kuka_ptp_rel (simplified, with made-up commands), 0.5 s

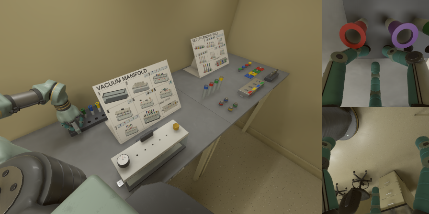R joints 162 67 -127 102 -123 153 -130, 333 -429 442, 0 0 -100, 14 -99 0, 142, tips 0 -84 145, 73 42 146, -72 42 146. L joints 104 105 -122 89 -118 84 -24, 227 671 33, 1 0 -100, 97 25 1, 29, tips 0 23 147, 19 -11 147, -20 -11 146. Torso joints 420. Base. Head 35 42. Camera 91 49 611, 60 43 -68, 58 -82 0

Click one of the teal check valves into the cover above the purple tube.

L: PTP_REL {A1 -0.73, A2 0.72, A3 1.94, A4 0.92, A5 -0.84, A6 1.57, A7 -0.46}
L: GRIP(31.4)
L: SET_thumb({thumb_x 0.0, thumb_y -1.0, thumb_z -0.6})
L: SET_index({index_x 1.0, index_y -0.7, index_z -0.8})
